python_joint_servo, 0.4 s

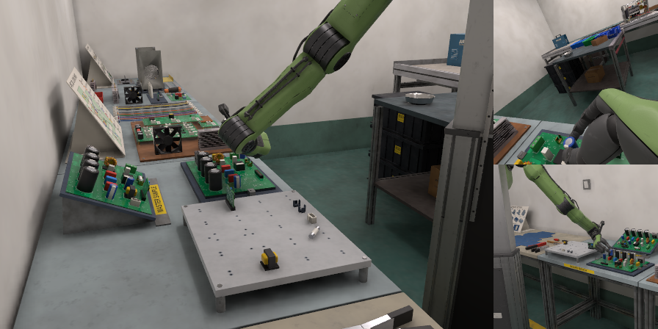R joints 3 36 39 -99 -153, 111 -613 49, -38 -73 -56, -88 47 -1, 5, tips 18 33 124, 18 60 126, 6 45 62, -10 43 56. Torso joints 885. Base. Camera 1077 53 414, -78 -53 -33, -56 83 -2
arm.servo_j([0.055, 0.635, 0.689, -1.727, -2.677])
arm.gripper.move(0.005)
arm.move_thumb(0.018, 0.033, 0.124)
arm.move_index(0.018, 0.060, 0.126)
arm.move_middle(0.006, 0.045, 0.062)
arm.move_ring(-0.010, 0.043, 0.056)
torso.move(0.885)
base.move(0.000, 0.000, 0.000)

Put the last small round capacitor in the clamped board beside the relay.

arm.servo_j([0.079, 0.627, 0.640, -1.695, -2.697])
arm.gripper.move(0.000)
arm.move_thumb(0.020, 0.053, 0.117)
arm.move_index(0.019, 0.040, 0.118)
